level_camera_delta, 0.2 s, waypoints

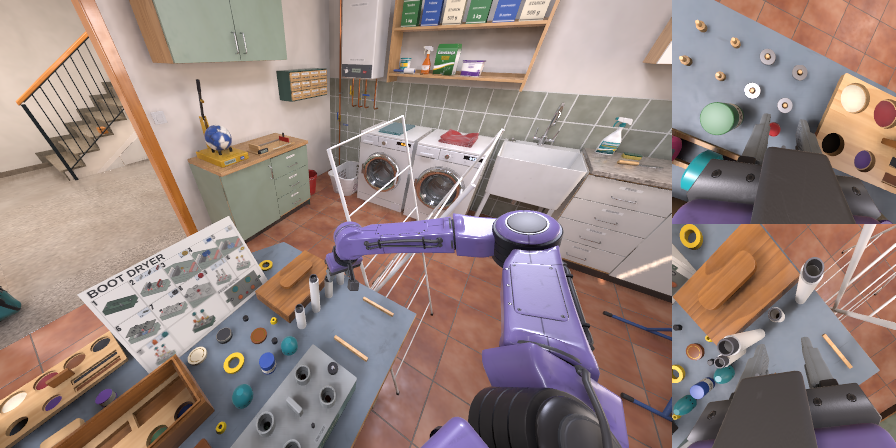R 8 570 503, -14 94 31, 91 0 40, 48. L -805 698 90, -39 91 15, 36 0 93, 38. Base. Camera 744, 0 59 80, 100 0 0

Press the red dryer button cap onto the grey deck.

R500500500 L498512488500500500500
